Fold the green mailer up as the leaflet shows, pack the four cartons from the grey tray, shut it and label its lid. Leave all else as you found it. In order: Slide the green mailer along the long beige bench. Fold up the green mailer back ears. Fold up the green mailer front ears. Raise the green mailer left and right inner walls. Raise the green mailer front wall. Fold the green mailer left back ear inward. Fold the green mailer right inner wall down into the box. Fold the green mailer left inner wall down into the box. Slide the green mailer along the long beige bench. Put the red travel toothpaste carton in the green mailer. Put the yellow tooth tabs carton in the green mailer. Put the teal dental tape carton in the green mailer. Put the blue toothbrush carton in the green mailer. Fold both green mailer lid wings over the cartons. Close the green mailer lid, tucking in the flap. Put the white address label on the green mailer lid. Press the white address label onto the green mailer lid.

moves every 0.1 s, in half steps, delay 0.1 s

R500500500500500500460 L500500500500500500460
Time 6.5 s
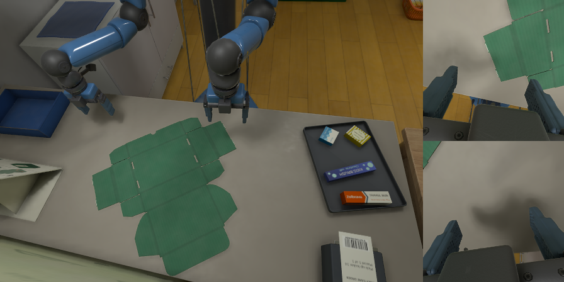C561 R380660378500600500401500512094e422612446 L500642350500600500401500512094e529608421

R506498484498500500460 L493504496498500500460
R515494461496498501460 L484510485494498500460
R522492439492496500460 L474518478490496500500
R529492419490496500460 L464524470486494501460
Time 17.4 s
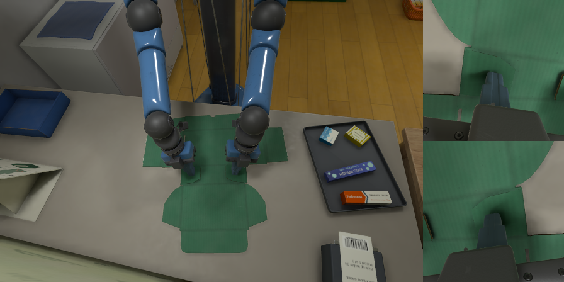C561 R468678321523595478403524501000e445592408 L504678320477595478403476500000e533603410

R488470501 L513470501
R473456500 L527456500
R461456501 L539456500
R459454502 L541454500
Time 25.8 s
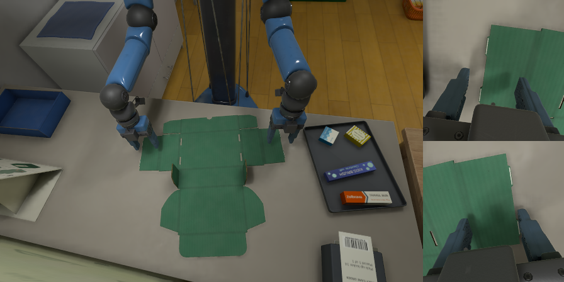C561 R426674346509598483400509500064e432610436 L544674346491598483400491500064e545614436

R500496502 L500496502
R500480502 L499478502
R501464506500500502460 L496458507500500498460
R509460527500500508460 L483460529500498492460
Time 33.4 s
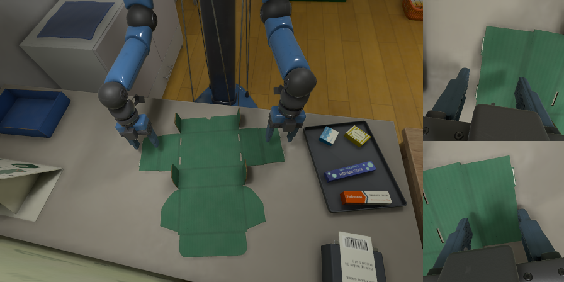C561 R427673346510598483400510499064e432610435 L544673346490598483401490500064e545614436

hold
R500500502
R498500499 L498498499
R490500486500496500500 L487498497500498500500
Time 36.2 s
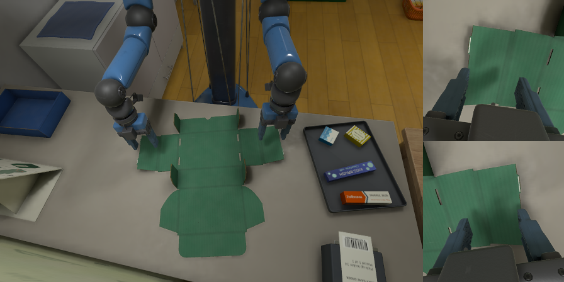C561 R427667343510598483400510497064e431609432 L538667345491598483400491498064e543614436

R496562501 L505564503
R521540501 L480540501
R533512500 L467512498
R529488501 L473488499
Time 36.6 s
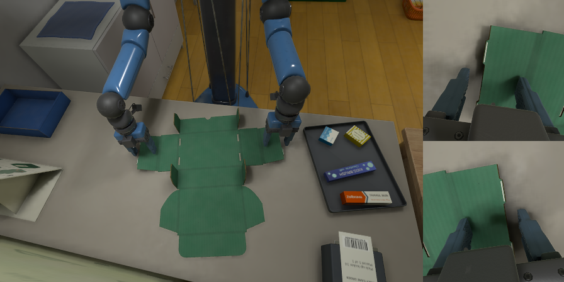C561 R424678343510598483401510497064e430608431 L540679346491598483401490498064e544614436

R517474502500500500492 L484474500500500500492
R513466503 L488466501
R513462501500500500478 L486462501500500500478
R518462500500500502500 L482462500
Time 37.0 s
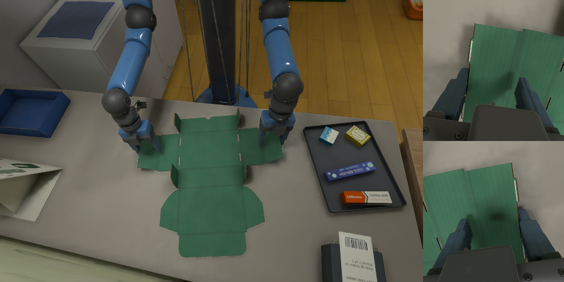C561 R429674343510598483400510497064e432609432 L536674346491598482400491497059e543614436

R525466500499500504460 L475466500501500496478
R529478501500500508473 L471478499500500490500
R529492501501500512474 L469490500501500487480
R521504501500500510500 L479502499501500489500
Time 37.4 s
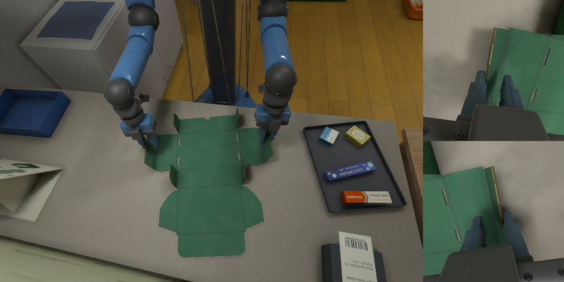C561 R433667343507598483400507497027e434609433 L532667346494598482400493497023e541614436

R508510500500500506500 L493508498
R498508500 L502508500
R494502500 L506504500
hold
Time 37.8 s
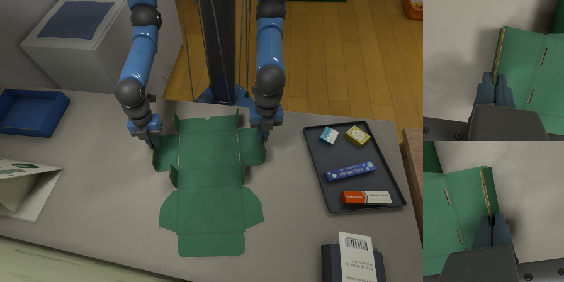C561 R436668343500599483400500497007e436609433 L529668345500599483400500497007e540614435

hold
hold
R496500499500500500497 L496498499500500498497
R491500496 L491498498
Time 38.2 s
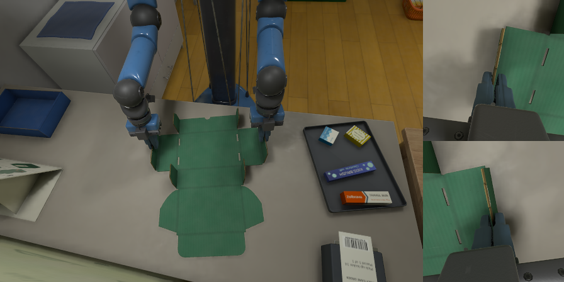C561 R435668343500599483400500497007e436609433 L530668346500599483400500497007e540614435

R493496498 L491496498500500500500
R500490498 L496490499
R504480499 L496480501
R508470500 L492470500500500500497
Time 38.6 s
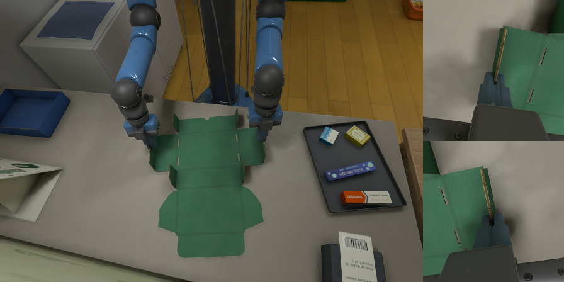C561 R434667342500599483400500497003e435609433 L528667345501598483400500497002e540614435

R515462502 L485462500
R523456502 L479456499
R533456500 L467456500500500502505
R543458500 L459458500
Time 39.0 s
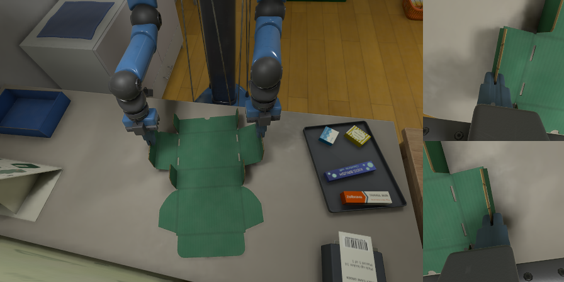C561 R436660343500599483400499497002e436609433 L526660345502598483400501497002e539613433

R552466501 L450466498
R558474502 L442474498
R562486501 L440486499
R562498501 L440498499
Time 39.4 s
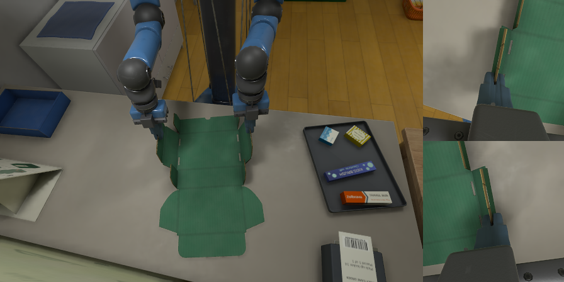C561 R447651343499599483400498497002e440608431 L515651345502598483400501497002e536612430

R558510500 L446506497
R548518500 L454510497
R529518499 L473508499
R504514499 L493502498
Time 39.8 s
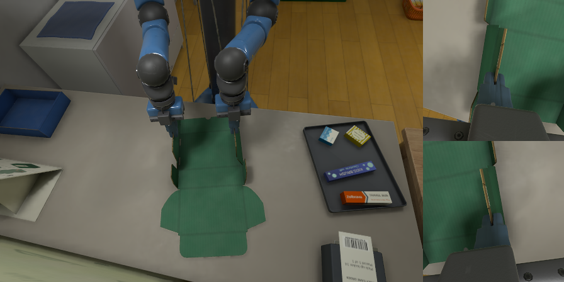C561 R458650343499599483400499497002e444607430 L505651345502598483400501496002e532611427

R473502499 L525496500
R446496499500500498538 L550492502500500500538
R438504499 L561500503
R440514499 L558508502
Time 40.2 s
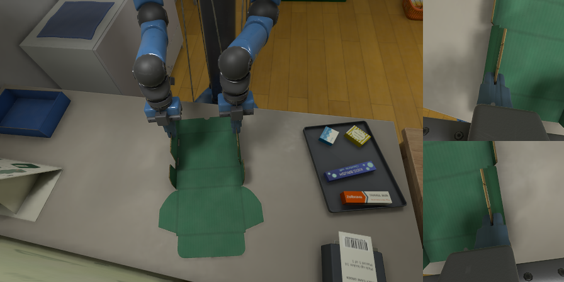C561 R454649343501598483400500496002e442608431 L508650345500598483400500497002e533611428

R456518499 L546512501
R473514500 L529506499
R485488500 L514486499
R494464500 L506466500
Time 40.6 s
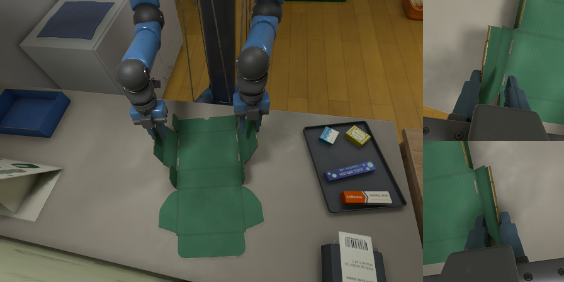C561 R445652343501599483400500497028e439608432 L518652345501598483400500497040e537613431

R499454502494498501500 L502454501494504500500
R501456506488494503540 L499454502489510499540
R508470515489484505540 L491470504490520494540
R513486519493474506529 L484488504494528491540
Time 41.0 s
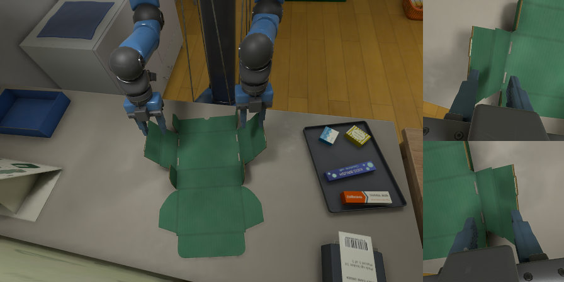C561 R444643343500598478400499495054e439609433 L518643345500598478400500500040e537613431

R514498521496468507500 L484498504496532491540
R514504521496468509500 L484504502496534491540
R514506521496470509500 L484506502498536490532
R514506523498468509500 L484506504498536490500
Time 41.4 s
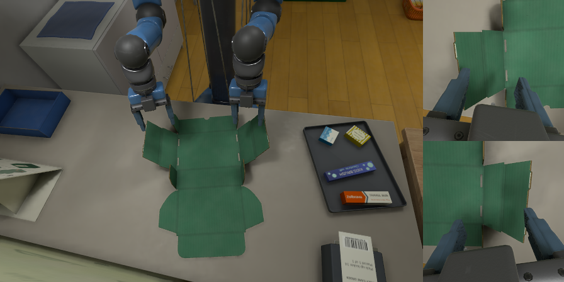C561 R447642348500597474404493473080e439611439 L515642346501597474403508524070e536613433

R514506523498468509500 L482508502498534492500
R514506523498468509500 L482508500499534494500
R512508522500468508500 L481510499499534494500
R509510520501470506500 L481514497499534496500
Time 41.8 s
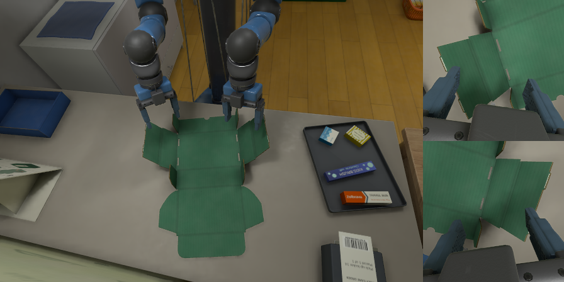C561 R450643352500596472413487453083e440613444 L512644346501596473412514546088e535613434

R509508518501470506500 L478516495501534498500
R507508519503468505500 L477516491502536500500
R505510519505468505500 L474518488503536503500
R503510520505468505500 L473520484504534507500
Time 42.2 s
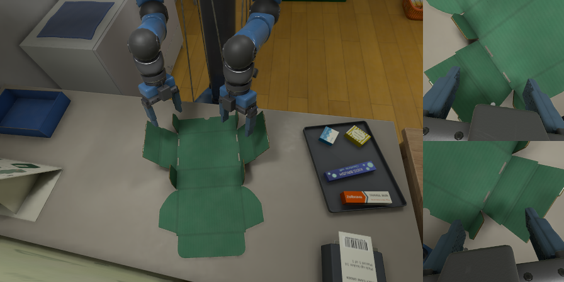C561 R452645357502596474430483431083e439614448 L506647345495596474431516571088e535613433

R502510518505468505500 L471522483504534507500
R502512518507470504500 L471522483504534507500
R500512518509470504500 L473522482506534507500
R498512517509468504500 L473522482506534507500
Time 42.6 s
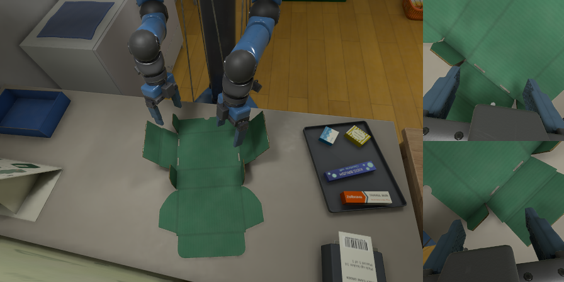C561 R453648361504598479450484415083e439614449 L500652341484597480452510587088e534611428

R500512515507468504500 L473522482504532509500
R500512516507470504500 L473522482504532509500
R499512519509470504500 L471524483504534509500
R498512517509470504500 L466528486504534509500
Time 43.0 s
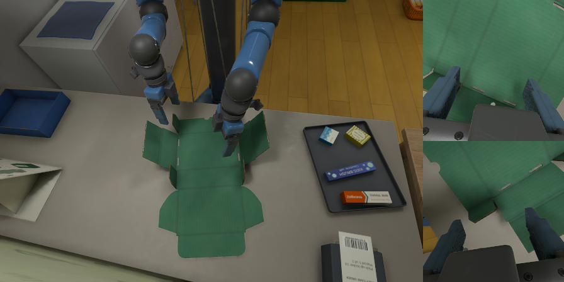C561 R452650365505599486472488405083e439614449 L494657337474596489475504597088e532608420

R498516517509470504500 L453542487503526514500
R498520515507470504500 L442554490502518518500
R499532513505476505500 L441556494501510520500
R500538508505486503500 L448548499499502519500
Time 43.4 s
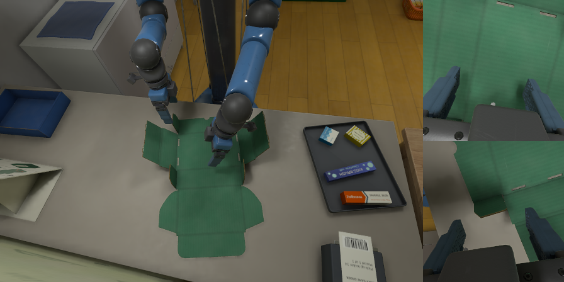C561 R452653368505600494493494400083e439614449 L485665334464593498494500600088e529603411

R499524504502494501500 L471526501
R500506502500498500500 L492506500
R500500502
L500500502
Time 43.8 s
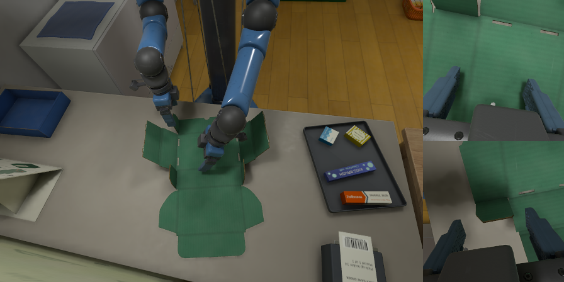C561 R452660370503600497503497400083e439615450 L476673334455589499497500600088e527601408

R500504498 L500502500
R499528496 L500514498
R497550495 L499524496
R499558494500498500500 L500526498
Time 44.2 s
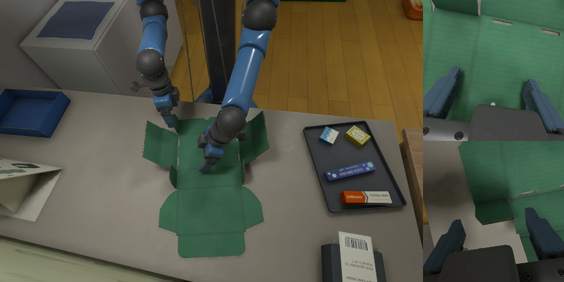C561 R452662370503600497503497400083e439615450 L476675334455589499497500600088e527600407

R500552492 L500522500
R501528487 L499518504
R501504481 L500522508
R500488475 L500522510
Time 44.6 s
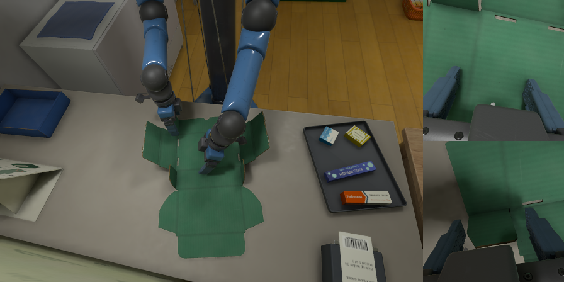C561 R452673368504600497504497400083e439614449 L476678333455589498497500600088e526598405

R500478473
R500470465 L501522512
R501466456
R503468448
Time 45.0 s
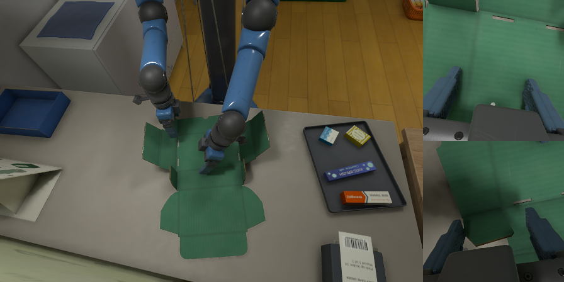C561 R452668363503600497504497400084e440613443 L476678333454589498496500600087e526598405

R504476441
R503486439
R508494442
R523498469
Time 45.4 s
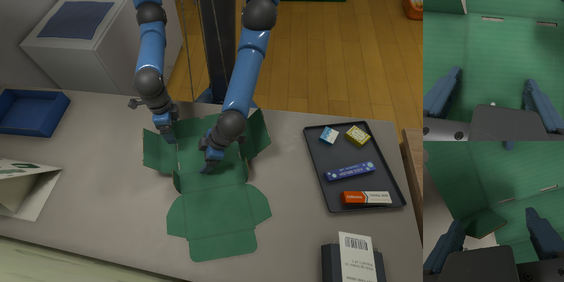C561 R452662353503600499504498400084e441609433 L476678333455589498496500600087e526598405

R539500507494500500480
R545498548489500499500
R542500578485500498500
R538522585489500499500
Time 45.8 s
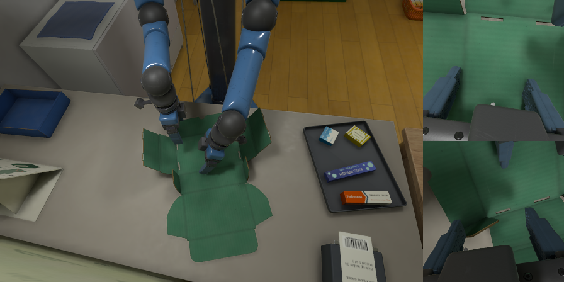C561 R460661355503600495504495400083e443610436 L476678333455589498496500600087e526599406

R535546576
R524566546
R513572517
R505546488
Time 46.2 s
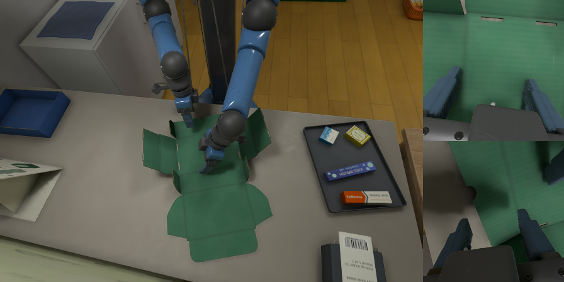C561 R467670371503599490504490401064e441615452 L476678333455589498496500600087e526599405

R501510471500500500488
R500486473
R501476479500500498485
R500472477498502499500
